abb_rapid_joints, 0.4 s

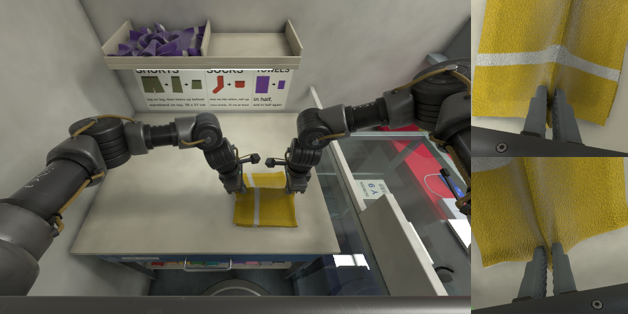R joints 92 22 -123 105 -58 -7 -99, 471 -189 209, 0 0 -100, 100 -2 0, 8. L joints 71 10 -92 90 -65 -13 73, 473 -27 210, -1 -34 -94, -100 2 0, 8. Torso joints 802. Base. Head 0 52. Camera 125 0 831, 62 0 -78, 0 -100 0
T_ROB_R: MoveAbsJ [91.8,22.4,-123.4,105.2,-58.0,-6.7,-98.5], vmax, fine, tool0;
T_ROB_R: g_MoveTo 8.5;
T_ROB_L: MoveAbsJ [71.2,10.2,-91.6,90.0,-64.9,-13.3,72.5], vmax, fine, tool0;
T_ROB_L: g_MoveTo 8.4;
Set_torso [802.3];
Set_base [0.0,0.0,0.0];
Set_head [0.0,51.6];

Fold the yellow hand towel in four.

T_ROB_R: MoveAbsJ [96.9,26.2,-122.2,108.8,-60.6,-3.1,-99.0], vmax, fine, tool0;
T_ROB_R: g_MoveTo 4.6;
T_ROB_L: MoveAbsJ [74.9,7.6,-89.1,90.7,-68.9,-11.3,77.5], vmax, fine, tool0;
T_ROB_L: g_MoveTo 4.6;
Set_head [0.0,51.5];
